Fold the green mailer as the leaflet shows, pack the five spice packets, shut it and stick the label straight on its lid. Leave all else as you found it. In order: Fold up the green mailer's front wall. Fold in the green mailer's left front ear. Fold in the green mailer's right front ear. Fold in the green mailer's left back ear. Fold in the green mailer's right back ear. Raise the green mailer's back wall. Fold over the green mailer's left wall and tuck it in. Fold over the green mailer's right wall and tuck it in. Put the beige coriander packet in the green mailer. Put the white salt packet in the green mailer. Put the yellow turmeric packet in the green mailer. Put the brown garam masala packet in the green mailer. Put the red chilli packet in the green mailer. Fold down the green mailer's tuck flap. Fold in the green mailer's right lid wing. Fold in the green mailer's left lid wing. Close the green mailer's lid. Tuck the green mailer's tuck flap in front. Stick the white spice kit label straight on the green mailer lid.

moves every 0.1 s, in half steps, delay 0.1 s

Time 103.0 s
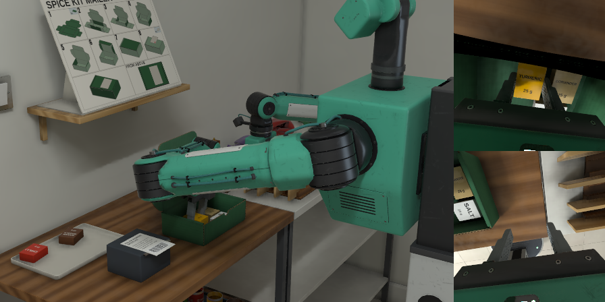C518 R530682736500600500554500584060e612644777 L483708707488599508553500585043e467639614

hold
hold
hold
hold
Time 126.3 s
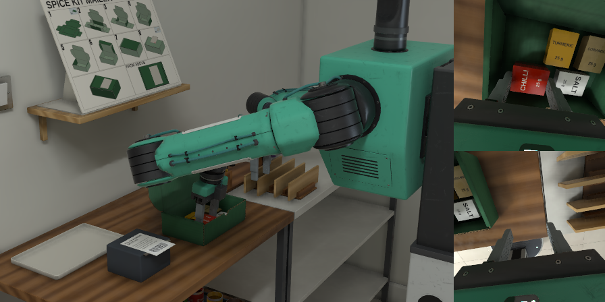C518 R530682736500600500554500584060e615629774 L491702691489599507553500585058e466625602

Re497484497 L501496498e506488502
R501496498e497488497 Le504492502
R501496498e497494497
hold
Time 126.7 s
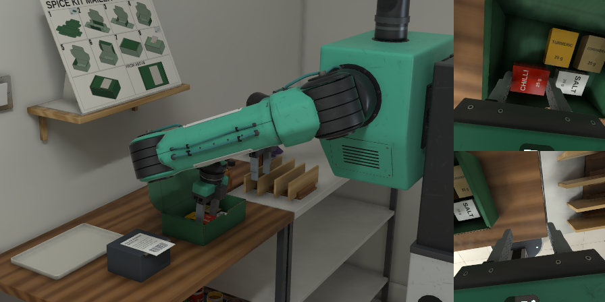C518 R530682736500600500554500584060e615627774 L491702691489599508553500585058e467623602

hold
hold
hold
R484478506471524492506 L499496497500500500514
R468456513440548483500 L502494496500500500508
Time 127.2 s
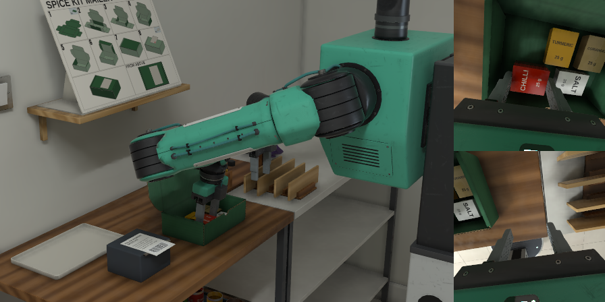C518 R530682735501600497556502583060e615626774 L491702691489599508553500585058e467622602

R462448517427556482500 L503476497
R462450518427556482500 L507456494
R462448517427556482500 L508450492501500503500
R463448515429556483500 L505454493503500503500
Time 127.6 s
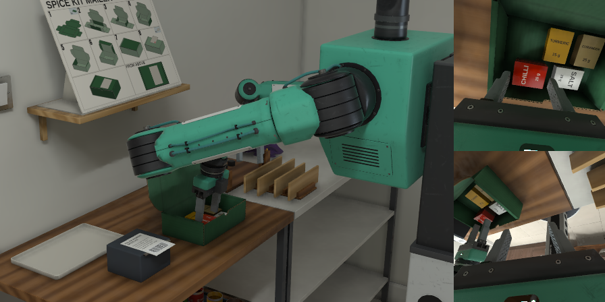C518 R521671740502583444586527543066e614628773 L491696690489599508553500585066e466620601

R463450515430556481500 L496458489504500506500
R463452515430554481500 L486464481507500509500
R461452514429556483500 L475476476508500512500e488478473
R461450514427556482500 L468488473508500512500
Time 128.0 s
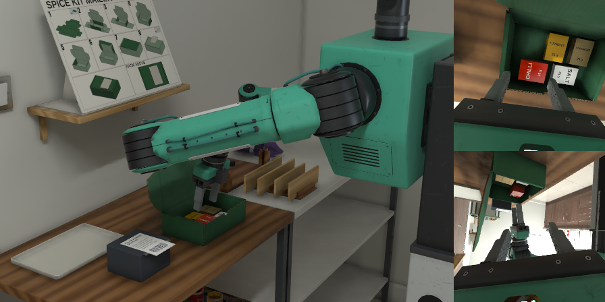C518 R513660745480543412597522489066e614634770 L489687688483598512553499585066e464616598

R463450515427556482500e530538480 L466496472508500512500
R458454512434552482500 L465502474508500512500
R438466502459532489500 L466510477508500512500
R417480486486512496500 L469520480508500512500
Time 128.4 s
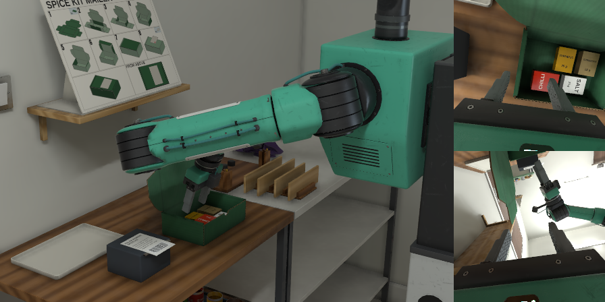C518 R503650748448502414585493448066e621642766 L482687682474595518554499584066e462614590

R409488463 L472532488508500512500
R418492443 L482538497508500512500
R436494427 L491538501505500509500e507518505
R450496424 L497536503
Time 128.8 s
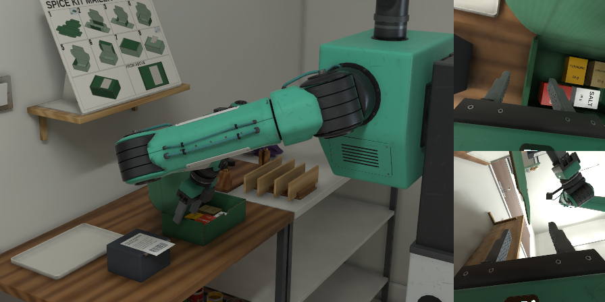C518 R484648740447500415584491447066e606645762 L476695681466591522554499584066e462618586

R472498449 L497520501501500503500
L498506499
hold
R503498499
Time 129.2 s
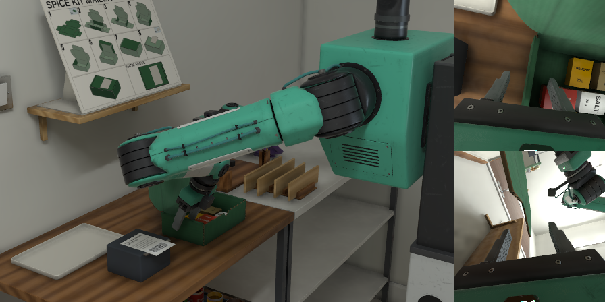C518 R479648731446500416584491447066e601646759 L476699681464590523554499584066e463620587

R501498498500500500460 L502500496500500500460
R501498498500500500460 L502498496500500500460
R504498495503500503460 L502496496498500499460
R516498487516500524466e511504500 L501498498498500499471
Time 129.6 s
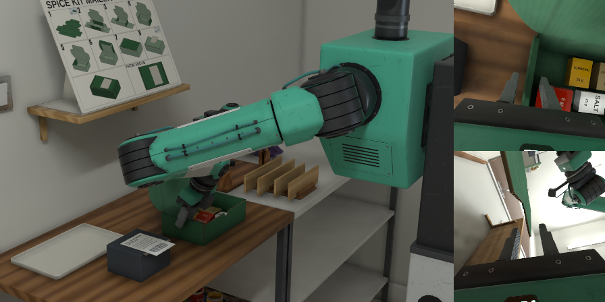C518 R479648731446500416584492446023e600646759 L476699681464590523554499584026e463620586

R530500480532498548500
R535504478542498566500 L503496499
R535512480548498577500
R530520480553498584500
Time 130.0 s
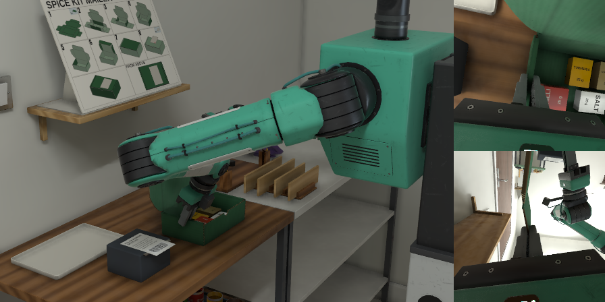C518 R486649727446500416575546452002e607652756 L476698681465591523553500585009e463619587

R528528481555498585500e517534470
R522534483555498585500e513532471
R519538486553498584500e505534467
R512542492553498584500e496532463
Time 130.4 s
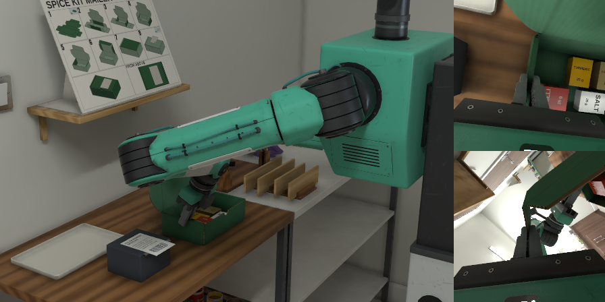C518 R490654724446500416535591478002e611658751 L476699681465591523553500585009e463619587

R504544495555498585500
R498544499554500582500
R492542503554500582500
R486538507552500577500
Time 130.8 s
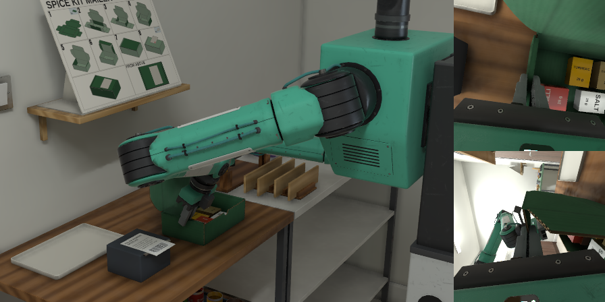C518 R490664724447499415463590522002e608666740 L476698681465591523554500584009e463620587

R483532510550500571500e466504483
R480526511545500567500e465500490
R480522511540500559500e465498490
R485514509531502544500e471496492
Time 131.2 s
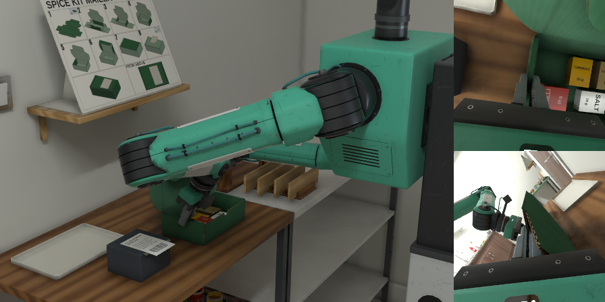C518 R487669727447499415428554544002e603667737 L476699681465591523554500584009e463620587

R491510505520502528500e480496496
R495506502512500514500
hold
hold
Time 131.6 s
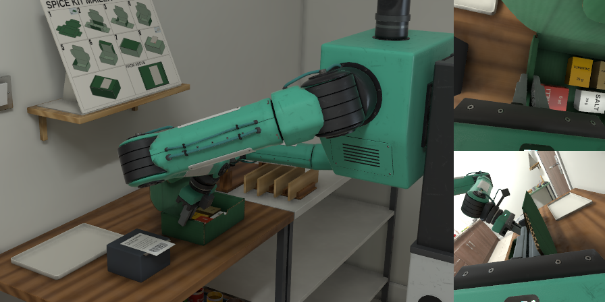C518 R485671727448499415420535549002e599667736 L476698681465591523553500585009e463620587

R502504501500502496500
R513496495482504466500
R525486487462502431500
R529476484449502415500
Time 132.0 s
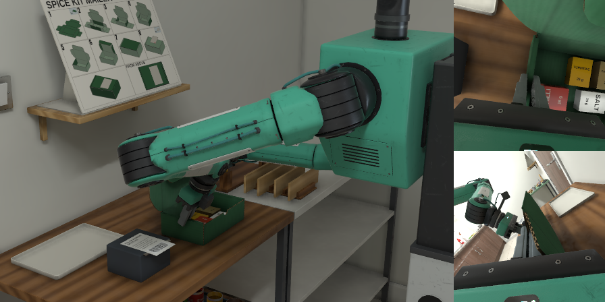C518 R486669726447500415429554545002e601667736 L475699681465591523553500585009e463619587

R526470485447500414500e534488528
R518464488447500414500e526480535
R512464492453500421500
R506478496471500451500
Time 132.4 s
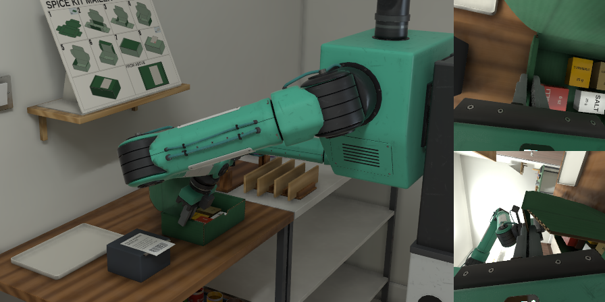C518 R491662724446500416486599509002e611664743 L476699681465591523553500584009e463620586

hold
hold
hold
R503500497501498498540 L501498498500500500535
R503500497501498498540
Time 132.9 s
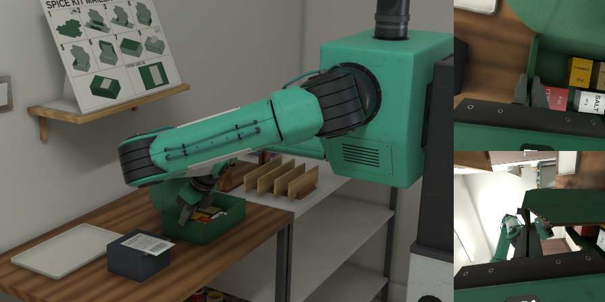C518 R491661724446500416492600505002e611664744 L476698681465591523554500584009e463619587

R501500498500500500534
hold
hold
hold
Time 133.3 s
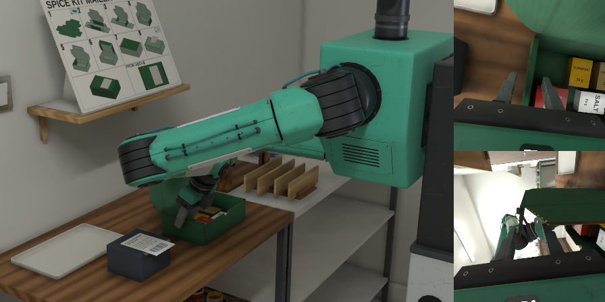C518 R491661724446500416493600504044e611664744 L476698681465591523553500584044e463619587

R517494522497500492500 L501480498
R544488565489500480500 L501446498
R550486580500494489500 L496436489502502501500
R532492562526482515500 L488454473502508501500e488466462
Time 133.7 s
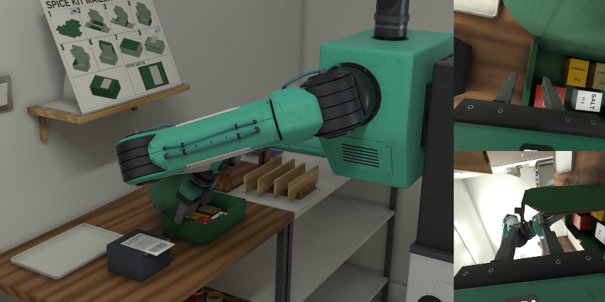C518 R495660730446501416500600501044e614662747 L475693681465591523554499584044e462617586

R513494540547474533500 L477472457506526501500e489464430
R506496533553472538500 L470476454513552499500e493460395
R507498534553472538500 L472476453518570499500e499452380
R511498535553470538500 L474474454520576500500
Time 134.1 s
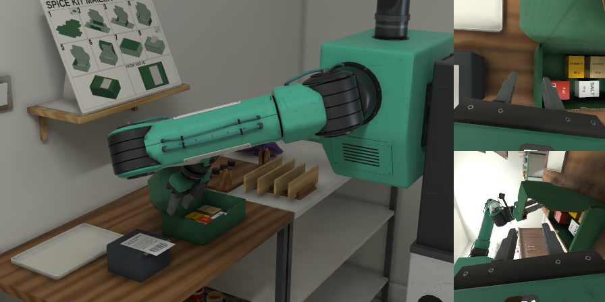C518 R500659742459517410479594527044e609654755 L471685674471589535570495571044e460609570

R510500533548474536500 L476476466517568501500e505440422
R506504527538480527500 L476480479515554500500e502442460
R504510521532484522500 L479484489512544498500e499448482
R500508520530484522500 L476486490511542500500
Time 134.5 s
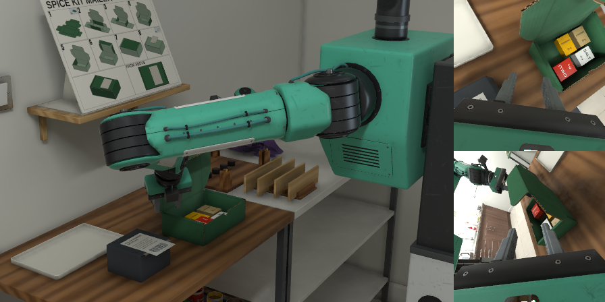C518 R502660749469540414450570550044e605647759 L466681667494583555596488527044e461597552

R499510513528484521500 L475486493510540502500
R499514508528486521500 L474488500510540502500e505524489
R498516506528486521500 L476490505511540500500e509562489
R496516505530484522500 L475490507512544498500e511576494
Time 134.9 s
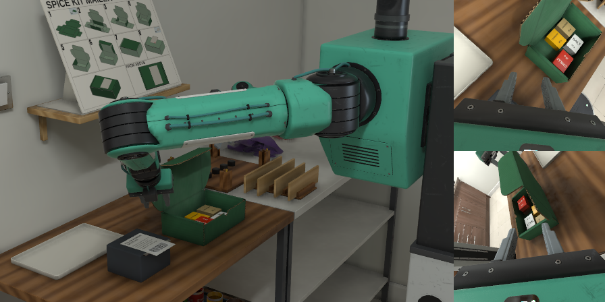C518 R501663753471553420434549557044e604644761 L459678666512578561599488496044e461593549

R492524503538480527500 L468488514513556499500e506574522
R491532501543478532500 L465490522515562500500
R488534502531484524500 L466492533513546501500
R486532496515492511500 L477494543508522501500
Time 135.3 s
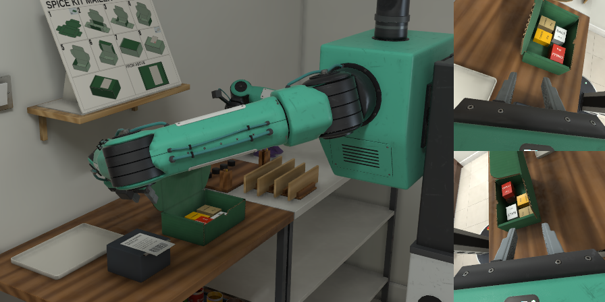C518 R499669753469568433418517555044e605644762 L452676669537572558589489456044e462608553

R477520468505498504500 L505496554504508502500
R465504444e471506486 L530498561e493504556
R468498443 L535498554e495500548
R476496455 L529496543e497502538
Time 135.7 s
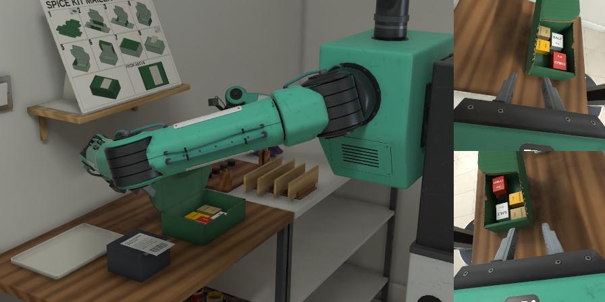C518 R492673746468570437416509553044e600646759 L453676682543570557584491446044e461611568

R488498473 L517498522
R496498489
hold
hold
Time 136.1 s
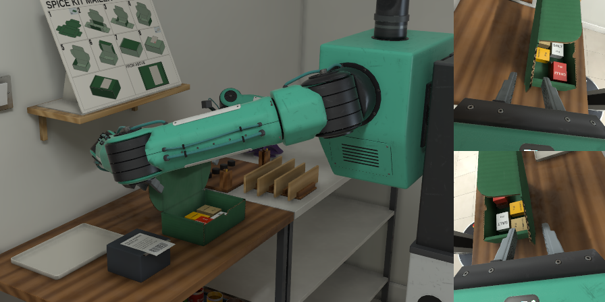C518 R489673741467570437416509553044e599647758 L455676687543570557584491447044e460611570

R503498499500500500460 L503498499500500500460
R503498499500500500460 L503498499500500500460
R503498499500500500460 L503498499500500500462
hold
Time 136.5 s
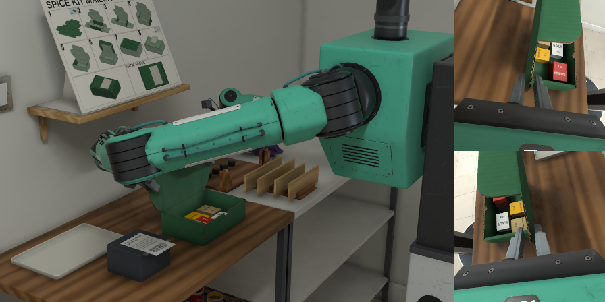C518 R489673741467570437416509553008e599647758 L455676687543570557584491447006e460611570

R503498499
hold
R503498499503504499500 L503498497500496500500
R507498494503526497500 L509498495497474501500
R513498490505548498500 L514498493497450503500e496468463
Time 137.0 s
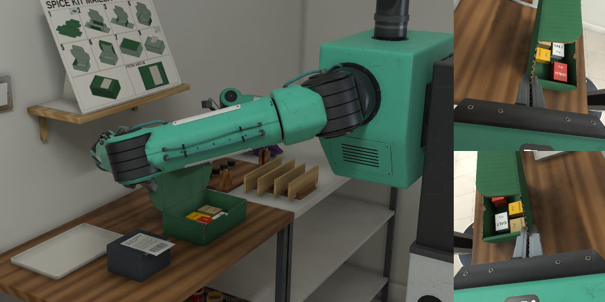C518 R489673741467570437417509554002e599647758 L455676687542570557585491448002e460611570

R514496487505550498500 L516498494497450503500e492448473
R509498489503542497500 L515498496497458503500
R506500492503538497500 L511498500497462503500
R506500492504536495500 L510498498497464503500
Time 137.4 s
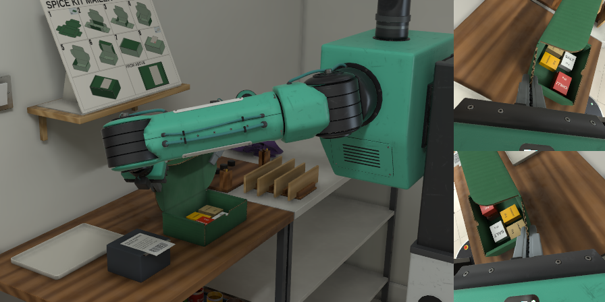C518 R492673739448572454440508580002e612651758 L458675685519572566598492481002e459601563

R507498490504534495500 L512498498496466500500e496474509
R507500488504534495500 L515500500496466500500e502518501
R506498487503536497500 L515500500497464501500e507550494
R504500486503534497500 L513498501497464501500e510564491
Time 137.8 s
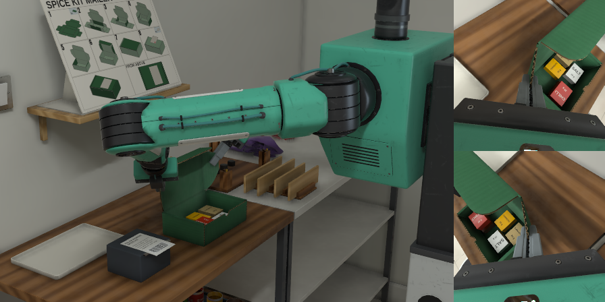C518 R493673737439574471465507593002e617653757 L460675685500574567599493508002e458596563

R502500486504538495500 L513500501497460501500e511564505
R502500481506554496500 L515500506496446500500e511566526
R499500476507570494500e464552437 L519500511495428502500e509570556
R496500474507574494500 L519498512495422502500e510562583
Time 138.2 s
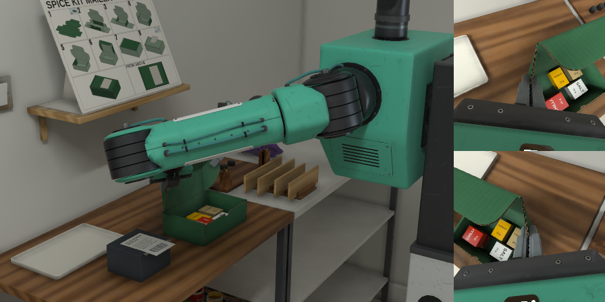C518 R493673735435575496499505600002e618659751 L463675686476576561591495541002e461610564

R493500475508572497500 L517500516497426503500e512552599
R494502478509562499500 L515500515500438504500e515542591
R501504478508548506500 L518502510503450508500
R514510478515526520500 L524508495513472521500
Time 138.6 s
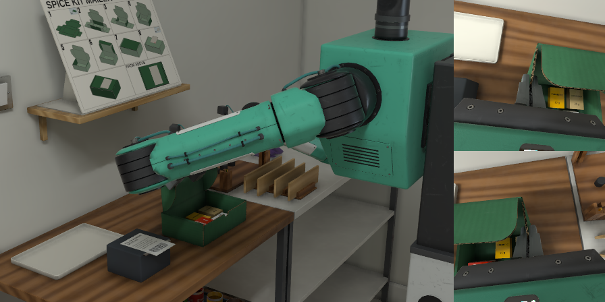C518 R492672730444575534553500585002e605669735 L467675689445575536555500583002e464622583

R528516475523506534500 L533514484523492534500
R534522476528498540500 L537520479528500540500e520544493
R532526477528498540500 L535524480528500542500e522544499
R528532480523496534500 L530528485523500534500
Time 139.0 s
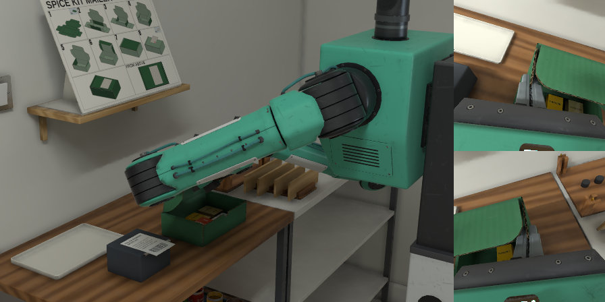C518 R497675726433554552563503578002e617675728 L472677686425554538544497590002e468631587

R526536481514496523500 L528532486517502522500
R523542482508496517500 L525536487513504514500
R518544484505496513500e534502491 L522538490511504511500
R511534489 L513526495
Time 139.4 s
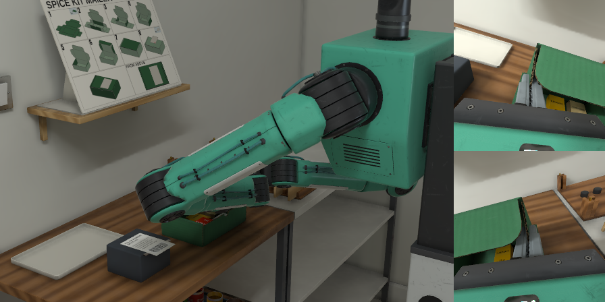C518 R503681722422527557560506579003e633677723 L478684682416528546546493589003e474641586

hold
L504506502497502497500
hold
hold
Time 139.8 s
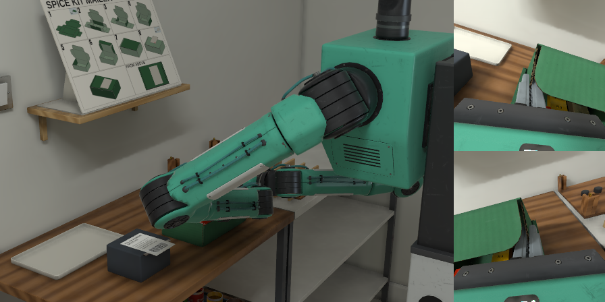C518 R504683722422525557560507580002e634677723 L479686682415525547546492588002e474642586

R499510497497498497514
R499510497497498497508
hold
hold
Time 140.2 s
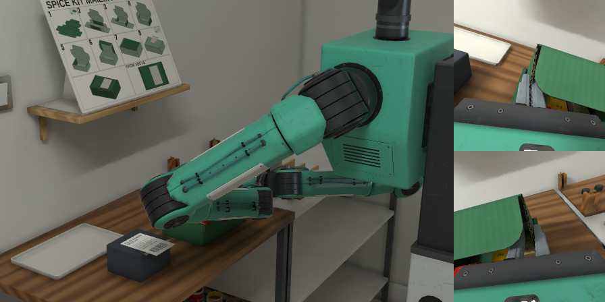C518 R503684722422526556560507580015e634677723 L479686682416525547547492588002e474642586

R509498495
R544492473
R576480459499500497500
R571460487495500491500e547484518
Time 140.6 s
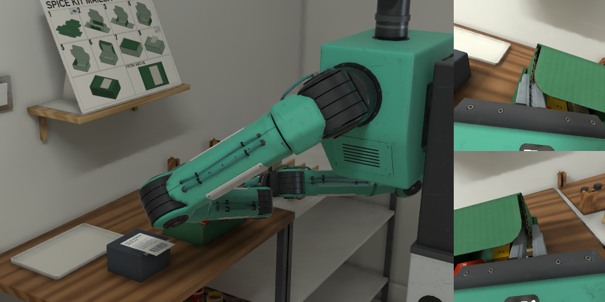C518 R510683718422527556559507580010e641677721 L479686683416526548547491588002e474642586

R546440524489500485500e516474548
R516432533481498468500e464480554
R498426521470496452500e409490546
R478426499463496443500e353496528
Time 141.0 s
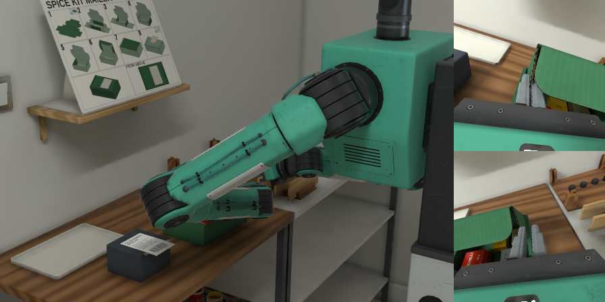C518 R518671721428547550560505580010e635673732 L480686682416526548547492588002e474642586

R463432480463494439500e309492505
R460450472469494445500e322486489
R464474472476496459500e371484482
R470490474480496470500e408474497
